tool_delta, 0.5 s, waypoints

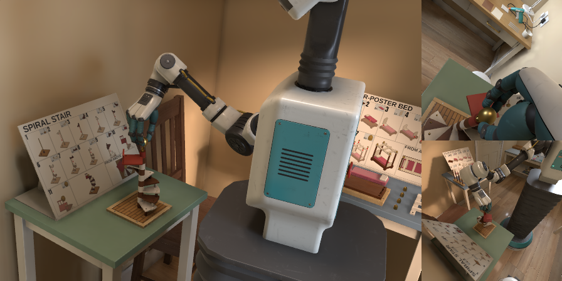R -135 623 1306, 1 100 -1, -57 0 -82, 20, tips 15 28 124, 24 62 125, 6 64 125, -10 42 59, -21 40 54. Base. Camera 872, 4 42 91, 99 -10 0

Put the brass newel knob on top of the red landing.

R500500511500500500485t501506499i500497499m500498499r500500500l500500501 B500500500
